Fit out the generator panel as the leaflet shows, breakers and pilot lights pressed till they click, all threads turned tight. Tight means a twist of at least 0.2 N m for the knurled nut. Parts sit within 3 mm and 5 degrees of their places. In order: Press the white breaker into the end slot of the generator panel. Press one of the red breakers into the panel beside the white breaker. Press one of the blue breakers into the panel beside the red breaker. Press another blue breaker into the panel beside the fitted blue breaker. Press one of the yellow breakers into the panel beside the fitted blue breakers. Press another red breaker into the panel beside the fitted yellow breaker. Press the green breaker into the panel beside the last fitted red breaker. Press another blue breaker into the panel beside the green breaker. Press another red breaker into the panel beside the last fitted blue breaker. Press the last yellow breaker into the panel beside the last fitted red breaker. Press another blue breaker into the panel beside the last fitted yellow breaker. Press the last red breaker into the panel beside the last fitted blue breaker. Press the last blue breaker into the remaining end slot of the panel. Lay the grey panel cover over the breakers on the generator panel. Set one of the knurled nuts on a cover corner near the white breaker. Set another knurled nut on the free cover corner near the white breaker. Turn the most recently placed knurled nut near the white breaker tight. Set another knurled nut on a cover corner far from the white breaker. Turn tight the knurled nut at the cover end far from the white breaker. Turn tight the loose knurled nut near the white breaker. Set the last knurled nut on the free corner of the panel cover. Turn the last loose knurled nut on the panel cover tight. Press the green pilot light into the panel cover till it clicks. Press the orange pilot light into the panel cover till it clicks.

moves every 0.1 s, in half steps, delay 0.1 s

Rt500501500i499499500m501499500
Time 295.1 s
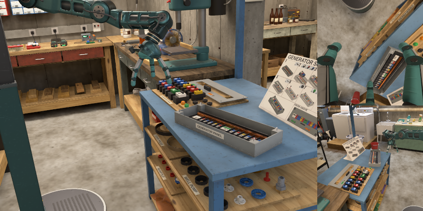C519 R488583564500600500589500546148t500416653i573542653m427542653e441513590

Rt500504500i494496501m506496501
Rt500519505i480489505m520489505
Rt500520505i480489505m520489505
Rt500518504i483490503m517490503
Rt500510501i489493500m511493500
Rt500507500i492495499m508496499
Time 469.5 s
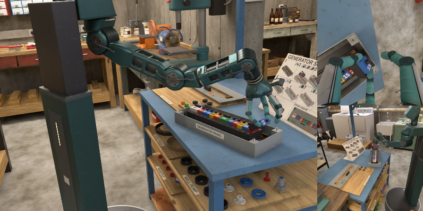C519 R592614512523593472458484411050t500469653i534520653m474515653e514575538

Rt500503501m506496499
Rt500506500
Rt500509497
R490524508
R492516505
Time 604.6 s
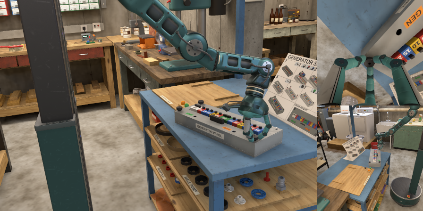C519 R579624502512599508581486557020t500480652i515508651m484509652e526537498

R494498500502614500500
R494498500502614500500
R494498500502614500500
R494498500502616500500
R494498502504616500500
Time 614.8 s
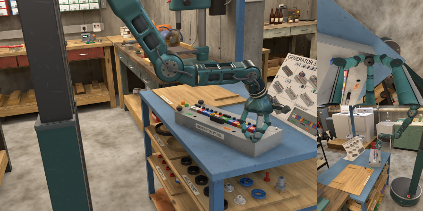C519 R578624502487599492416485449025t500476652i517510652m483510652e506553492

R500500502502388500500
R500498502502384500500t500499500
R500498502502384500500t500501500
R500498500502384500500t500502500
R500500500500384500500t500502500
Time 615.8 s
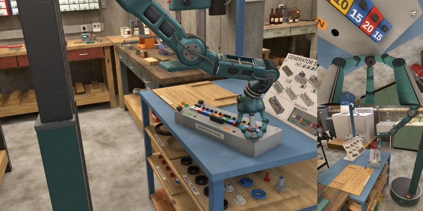C519 R578623502513599493585485449028t500476652i519511652m481511652e525539494

R498500500500384500500i497498499
R498498500500384500500
R498498498498384500500
R500500498498384500500i497498499
R500500498498384500500
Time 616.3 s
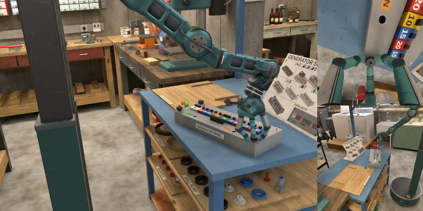C519 R578623502513599507586485548028t500476652i518510652m481511652e525538498

R502500500500384500500
R502500500500386500500i498499499
R502500500500384500500m501499499
R500500500498390498500
R500500500500400498500
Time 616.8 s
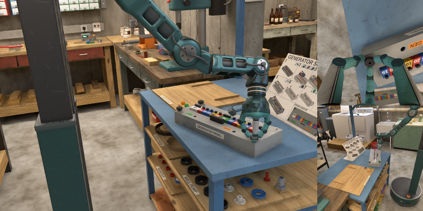C519 R578623502500599515502485599027t500476652i517510651m481511652e515547499

R500500498500428498500i500500499
R500500498500466500500i501501500
hold
Ri501501501
Rt500499501i503501502m499501501
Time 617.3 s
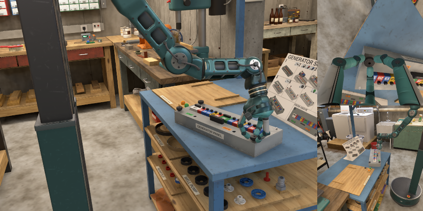C519 R578623502494599513462485591027t500476652i517510651m480511652e512549498

Rt500504501i498499502
R500500500500502498500i497498501
R500500500500508498500t500506500i495497500
R500500500500512500500t500501500i494497500
R500500502500526500500t500502499i498499499m501499499
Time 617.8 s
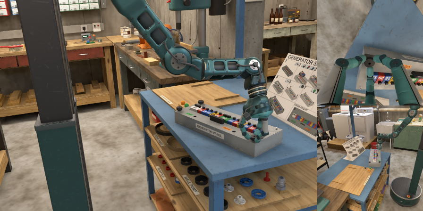C519 R578623502496599514466486593024t500480653i515509654m479512653e512549498

R500500502500546500500t500511495i487493492m513492494
R500500502500572500500t500518491i480488486m521488489
R500500502500596502500t500520490i477486484m523487487
R500498502500612500500t500522489i475486483m525485485
R500498500500616500500t500523487i473484480m528484482
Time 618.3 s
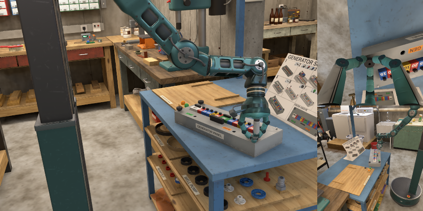C519 R578624502505599513534486593020t500482652i513508652m481511652e519544499

R500498500500616500500
R500498498502618502500
R500498498502620502500t500522488
R500498496500618502500
R500498496500618500500
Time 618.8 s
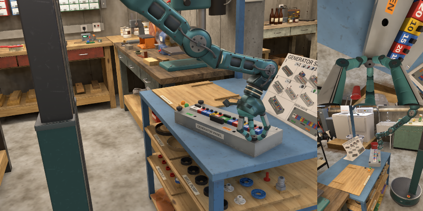C519 R578624503514599502597486518019t500483652i513507652m481511652e528536497

R498498496502618500500
R498498494502618500500
R496498494502620500500
R496498494500620500500
R494498494502620500500
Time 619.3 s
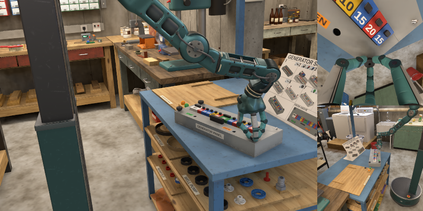C519 R579624503510599488564485425019t500483652i513507652m481511652e522542493

R492498494502620500500
R492498496502620500500
R490498497500600500500
R490498495500572500500
R494500496500550500500
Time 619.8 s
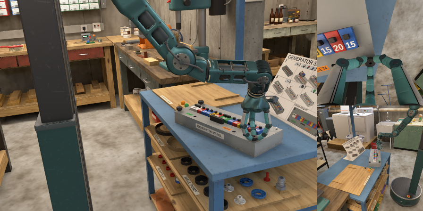C519 R579623503497599486482486403020t500483651i516509653m482510652e513549491

R498498498500484500500
Rt500519490i470483479
hold
Rt500518490i469483477m529484481
hold
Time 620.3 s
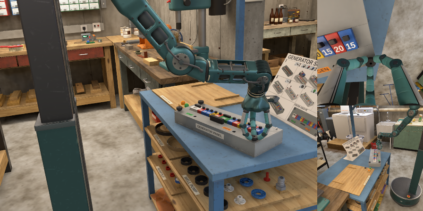C519 R579623503498599486488486402020t500484651i515509653m481511652e514548491

R494498496500506500500
R492498494500520500500i469483478m529485481
R490498491500532500500i470484479m529485481
R490498491498538500500i470484478m529485480
R490498491498540500500i470484478m529486481
